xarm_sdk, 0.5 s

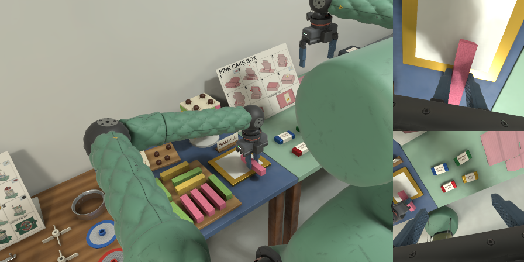R 790 -463 1143, 1 0 -100, 0 -100 0, 110. L 722 -157 829, 0 0 -100, 19 -98 0, 23. Camera -81 269 1642, 79 -22 -58, -35 -93 -12
right.set_servo_cartesian([790.4, -462.7, 1142.6, -179.7, -0.3, 0.0])
right.set_gripper_position(850)
left.set_servo_cartesian([722.1, -156.7, 829.0, -179.8, 0.0, 10.9])
left.set_gripper_position(179)

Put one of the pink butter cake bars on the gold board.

right.set_servo_cartesian([791.2, -462.6, 1142.1, -179.8, -0.3, 0.0])
left.set_servo_cartesian([792.6, -142.7, 829.1, -180.2, -0.1, 10.8])
left.set_gripper_position(176)
